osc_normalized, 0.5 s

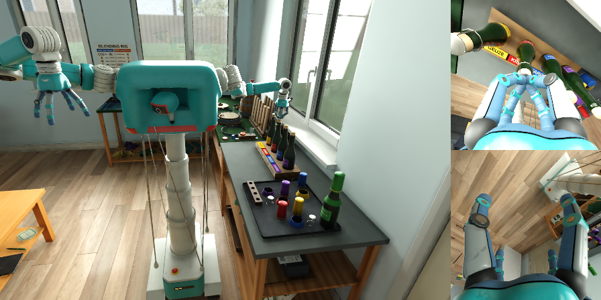R 367 -317 548, 0 0 -100, 0 100 0, 126, tips 0 -73 123, 72 0 123, 0 72 123, -72 0 123. L -277 662 292, -1 0 -100, 25 97 -1, 2, tips 0 8 120, 7 0 120, 0 -7 120, -8 0 120. Base. Camera 1176 82 793, -89 14 -44, 14 99 2

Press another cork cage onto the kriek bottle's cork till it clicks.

[0.002, 0.000, -0.001, 0.000, 0.000, 0.000, -1.00, 0.000, 0.000, 0.000, 0.000, 0.000, 0.000, 0.000, 0.000, 0.000, 0.000, 0.000, 0.000, 0.001, -0.003, -0.090, 0.000, 0.000, 0.000, 1.00, 0.000, -0.014, -0.007, -0.018, 0.000, -0.010, 0.000, 0.016, -0.010, 0.021, 0.000, -0.006, 0.000, 0.000, 0.000]
